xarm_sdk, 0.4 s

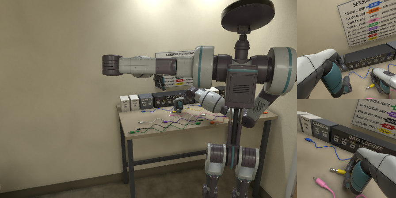R 508 406 -1, -14 23 -96, 85 53 0, 0, tips 24 46 133, 28 65 135, 9 54 83. L 431 516 217, 16 -20 -97, -78 -63 0, 11, tips 24 -36 134, 26 -81 135, 8 -54 93. Base. Camera -1293 136 817, 90 26 -36, 27 -96 -2
right.set_servo_cartesian([507.6, 406.3, -1.1, 179.8, -15.5, 121.7])
right.set_gripper_position(0)
right.move_thumb(23.9, 46.0, 132.9)
right.move_index(27.9, 64.7, 135.0)
right.move_middle(9.0, 54.2, 82.8)
left.set_servo_cartesian([430.5, 516.3, 217.3, -179.9, -14.7, -51.0])
left.set_gripper_position(80)
left.move_thumb(24.4, -36.0, 133.6)
left.move_index(25.8, -80.6, 135.3)
left.move_middle(8.3, -54.5, 93.1)
base.move(0.0, 0.0, 0.0)

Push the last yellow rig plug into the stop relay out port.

right.set_servo_cartesian([514.6, 396.4, 36.3, 179.9, -15.6, 120.2])
right.set_gripper_position(1)
right.move_thumb(25.3, 56.2, 128.0)
right.move_index(29.6, 55.4, 129.7)
right.move_middle(9.1, 55.2, 78.7)
left.set_servo_cartesian([430.6, 516.3, 217.2, -179.9, -14.7, -51.0])
left.move_thumb(24.1, -35.2, 133.6)
left.move_index(26.2, -80.9, 135.3)
left.move_middle(8.1, -53.9, 93.2)
base.move(-0.1, 0.0, 0.0)
